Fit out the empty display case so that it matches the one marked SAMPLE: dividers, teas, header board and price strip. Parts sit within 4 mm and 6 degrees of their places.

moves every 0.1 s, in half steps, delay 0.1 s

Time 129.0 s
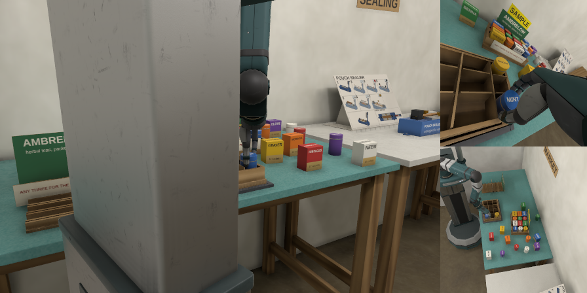C514 R517562465499600509521492597050t516514624i521579625m504580625e519426452

R526454533500506500500
R552470561498510501500
R572486583497512500500
R582494593497512500500
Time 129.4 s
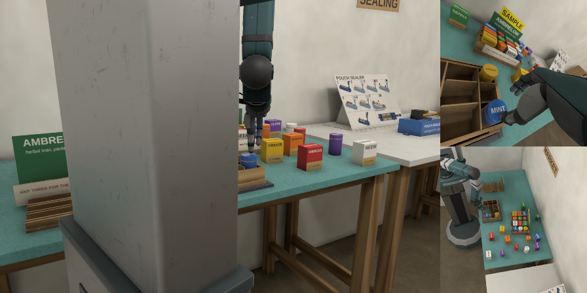C514 R522554471499600508525492597051t515514624i521579625m504580625e522417450

R585498593496512498500
R587498592497512500500
R591500588497512500500
R596500585497510500500
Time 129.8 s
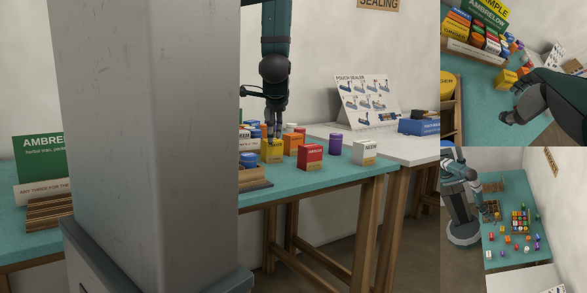C514 R539554491500600505533495594051t515514624i521579625m504580625e529415448

R601500578496510498500
R604500573497512500500
R608500567497512500500
R608500565497510500500
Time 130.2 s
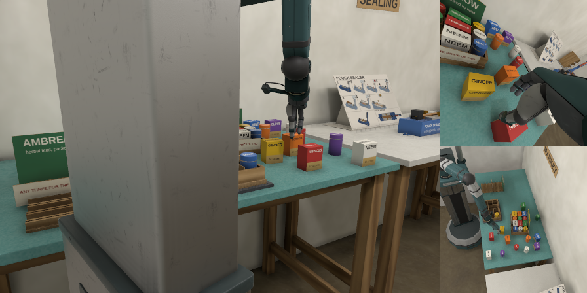C514 R559554507500600502541498591051t515514624i521579625m504580625e537421446

R597500558499510498500
R583500549500508500500
R562498535
R542498523500502500500
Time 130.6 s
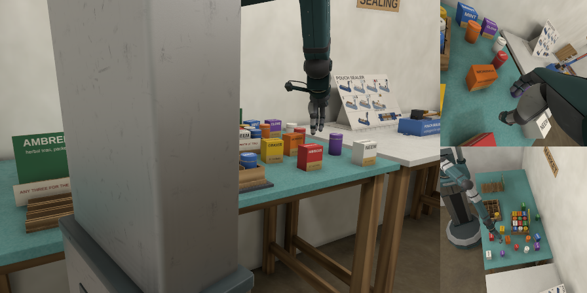C514 R579554520499600500547500588051t515514624i521579625m504580625e544433444

R522500511
R508500504502500499500
hold
hold
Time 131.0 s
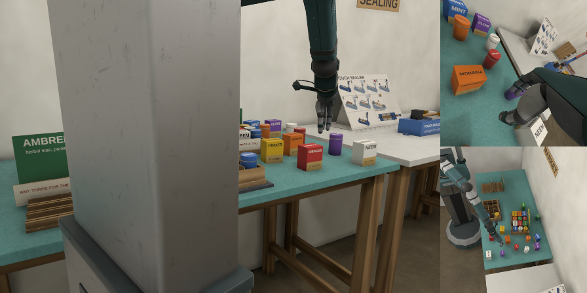C514 R585554523500600500548500588051t515514624i521579625m504580625e545437443

B501500501
B507500505
B518500512
B531501521
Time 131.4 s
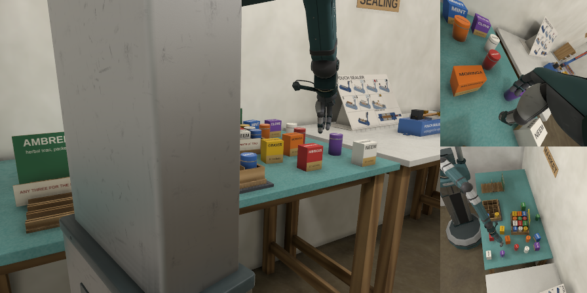C514 R584554524500600500548500588051t515514624i521579625m504580625e545437444

R501504504 B544501529
B554502535
B561502539
B564502542
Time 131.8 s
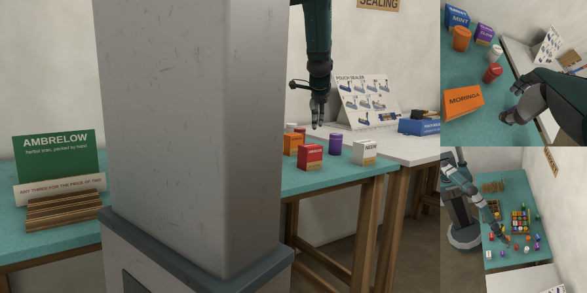C514 R583554543500600500541500591051t515514624i521579625m504580625e550437459

B565502543
B563503544
R498500501 B559502540
B552502533
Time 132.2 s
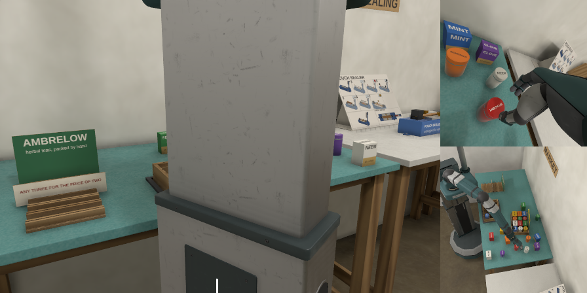C514 R578554572500600500529500596051t515514624i521579625m504580625e556437485

B541501526
B529501520
R500496496 B516501510
hold
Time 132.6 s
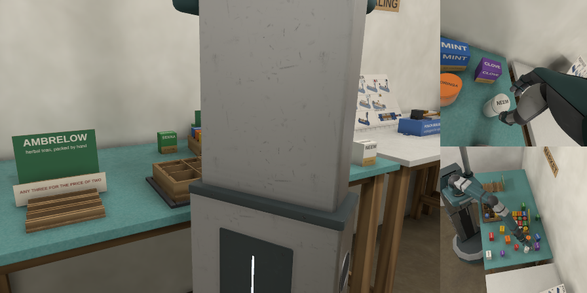C514 R573554591500600500521500598051t515514624i521579625m504580625e559437502

hold
hold
R500500500
hold
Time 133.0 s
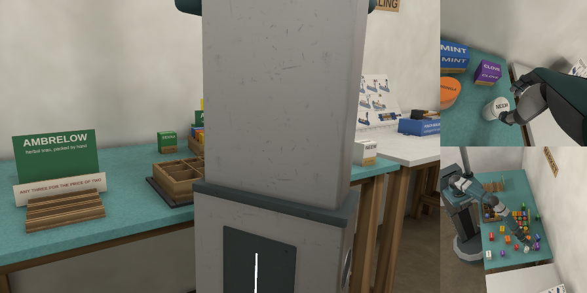C514 R573554592500600500520500598051t515514624i521579625m504580625e559437504

hold
hold
R500516496501502502500t500497500i500503500m500503500 B500500500
R499534492501504502500
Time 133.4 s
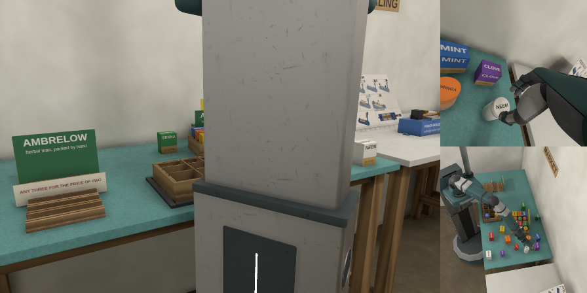C514 R573554592500600500520500598051t515514624i521579625m504580625e559437504

R500542494
R499536498
R500520500
hold
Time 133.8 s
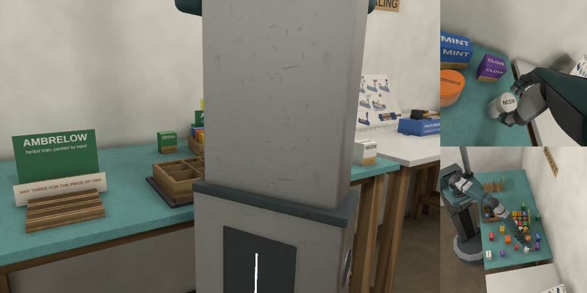C514 R573561591499600500522500598056t515511624i521582625m504583625e559445503

hold
R497500499t500507500i500494500m500494500
R496500500500500500500t500502500i500499500m500499500
Rt500506500i500496500m500498500
R499500498t500504500i500495500m500495500
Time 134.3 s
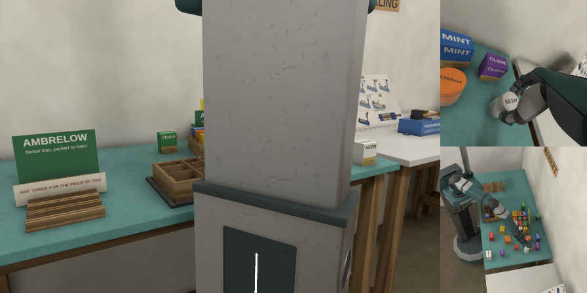C514 R573562591499600501522500598050t515515624i521579625m504579625e559445503

Rt500504500m500495500
Rt500504500i500495500m500495500
Rt500504500i500496500m500495500
R500496500t500503500i500498500m500499500
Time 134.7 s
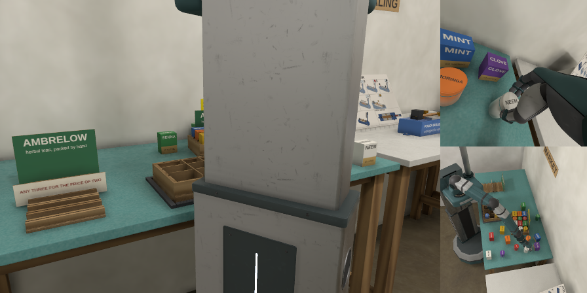C514 R573562591499600501522500598042t515518624i521575625m504576625e559445503

R500472500t500507499i499496499m500499499
R500442500m500499499
R497406499t501509499i500494499m500496499
R486390493500498500500
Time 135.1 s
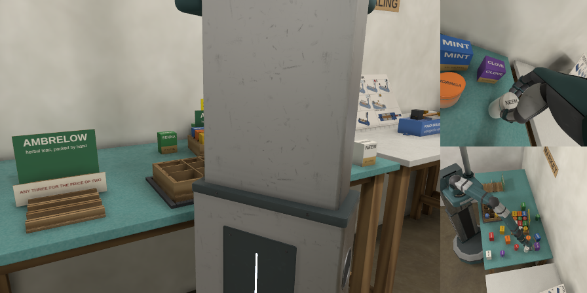C514 R573557591499600501522500598041t515519624i521574625m504575625e559439503

R450412472498492501500
R414450450498488501500
R393478437498484501500
R387488433500482500500
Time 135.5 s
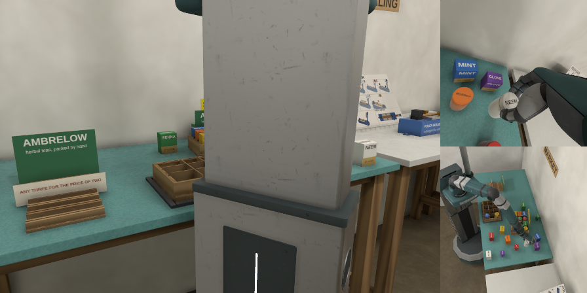C514 R563539585499600501517499599040t515519625i522573625m504574625e554417503

R384494430500480500500
R385496427498478501500
R387498426498478501500
R389500426498478501500
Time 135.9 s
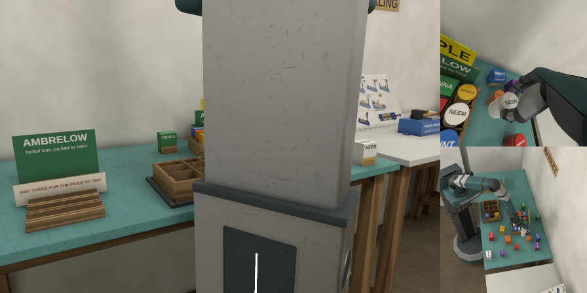C514 R540538571499600501503499600040t515519625i522573625m504574625e543407502

R399500430498480501500
R413500438500482500500
R434502453500486500500
R455500468498490501500
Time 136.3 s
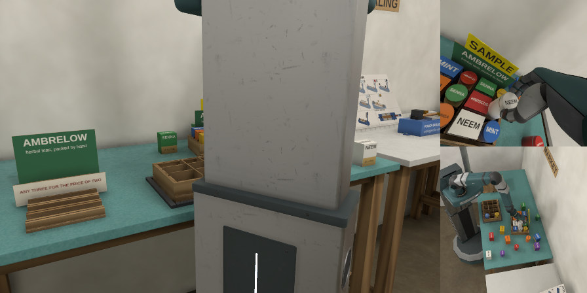C514 R520537556499600501488499599040t515519625i522573625m504574625e531402499

R476500484
hold
hold
R498500501
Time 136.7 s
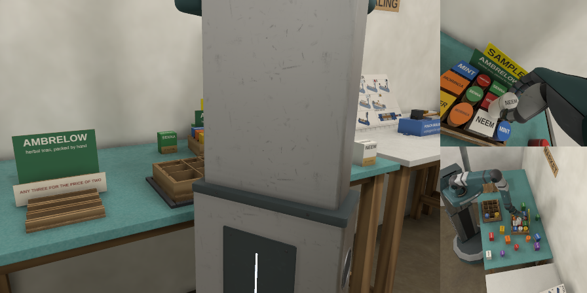C514 R514538552499600500484500599040t515519625i522573625m504574625e528401498

hold
hold
B498500499
B491500494
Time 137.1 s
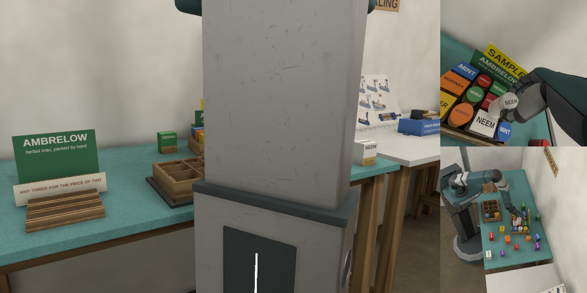C514 R514538552499600500484500599040t515519625i522573625m504574625e528401498

B481500488
B470500481
Rt499509498i499495499 B461501476
R501498497 B452501470
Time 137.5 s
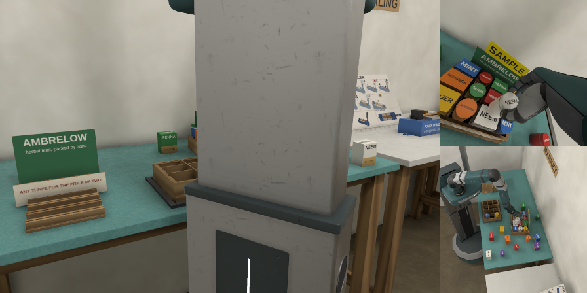C514 R515538547499600500487500599040t515519625i522573625m504574625e527401493

B445502467
B439502463
B435502459
B431503457
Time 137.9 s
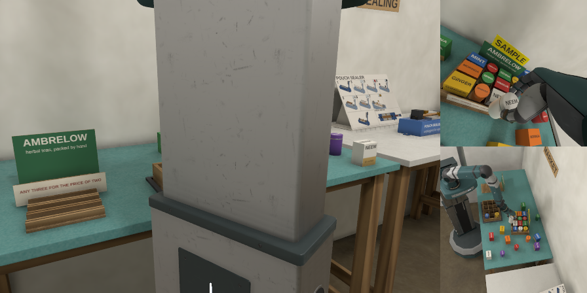C514 R517538529499600500497500600040t514519624i521573625m504574625e523401474

B429503454
B430503456
Rt501508499 B431503458
B434503459
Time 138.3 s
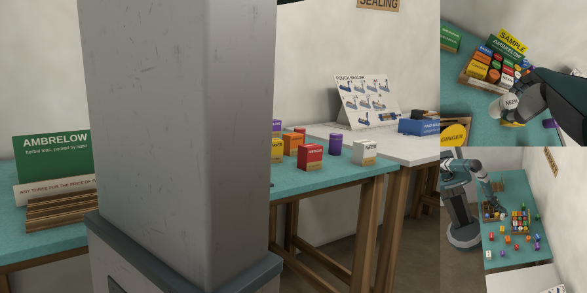C514 R515538506499600500510500599040t514519624i521573625m504574625e515401451

B439502462
B445502466
B452502469
B460501475
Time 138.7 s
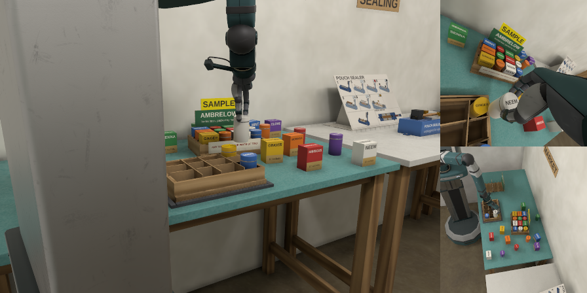C514 R512538486499600500521500598040t515519624i521573625m504574625e505401432

B470501483
R499500501 B480501488
B490500493
hold
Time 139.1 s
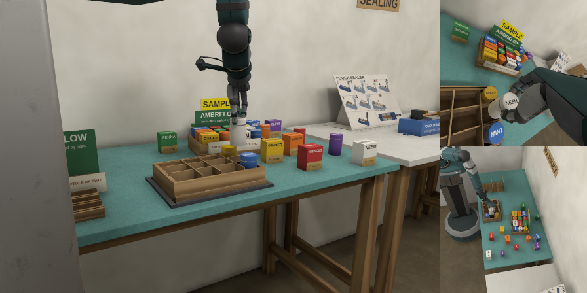C514 R509537476499600500527500596040t515519624i521573625m504574625e499401422

hold
hold
hold
hold
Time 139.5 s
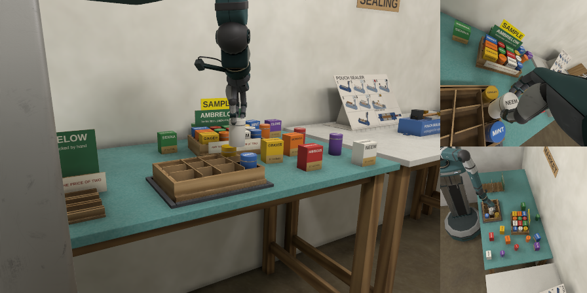C514 R509538476499600500527500596040t515519624i521573625m504574625e498401422

hold
hold
hold
hold
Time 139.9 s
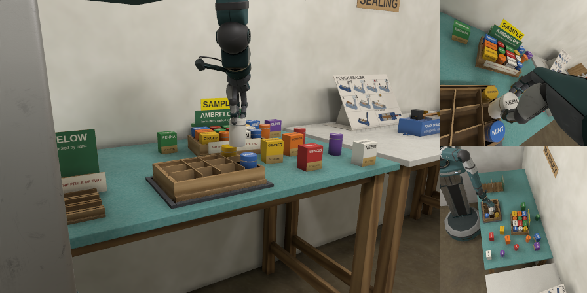C514 R509538476499600500527500596040t515519624i521573625m504574625e498401421

R501506501501500499500
R504516504504500498500
R504532504
R503544503
R500552500
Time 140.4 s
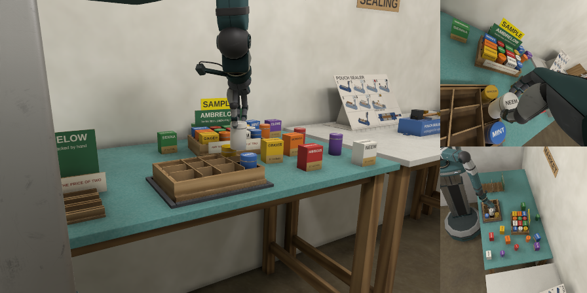C514 R509541476499600502527498596040t515519624i521573625m504574625e499404423

R500554500
R499552499
R499546499
R499536499
